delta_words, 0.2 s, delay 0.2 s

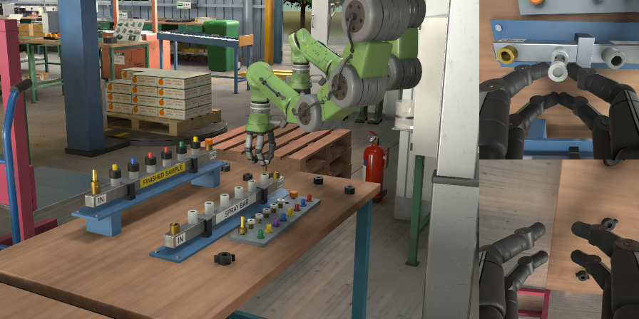R 210 429 2231, 0 100 0, -35 0 -94, 28, tips 18 -22 147, 18 21 147, -18 21 147, -18 -21 147. L 62 505 1905, 0 100 0, -51 0 -86, 15, tips 18 14 146, 18 -18 146, -18 -6 144, -18 6 144. Base. Camera 633, 0 26 97, 100 0 0

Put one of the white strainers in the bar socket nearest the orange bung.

R left 1 down 1 away 1 tipaway 0 open 1t500500500i500500500m500500500r500500500 L left 1 down 24 near 1 close 15t500490496i500516494m500510496r500490496 B500500500
